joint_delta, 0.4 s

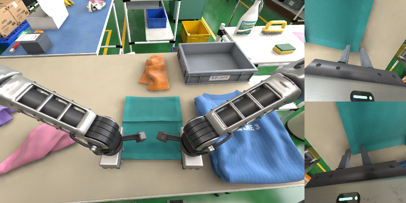R joints 82 32 -128 129 -128 65 23, 255 -120 14, 5 0 -100, 100 -6 5, 31. L joints 85 27 -129 126 -123 62 16, 268 103 14, 5 0 -100, -100 7 -5, 30. Torso joints 453. Base. Head -3 53. Camera 114 -4 518, 61 -3 -79, -5 -100 0

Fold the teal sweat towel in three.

R505501502489518490482491 L501500501488513493485492 B500500500
